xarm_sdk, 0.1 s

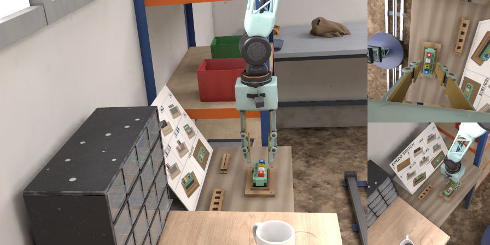R 580 91 104, 0 0 -100, 100 0 0, 52. Camera 501 1430 804, 20 -90 -39, -98 -18 -10
arm.set_servo_cartesian([579.9, 91.0, 103.6, 179.9, 0.1, 90.0])
arm.set_gripper_position(252)

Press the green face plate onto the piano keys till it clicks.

arm.set_servo_cartesian([579.9, 91.0, 134.9, 180.2, 0.1, 90.0])
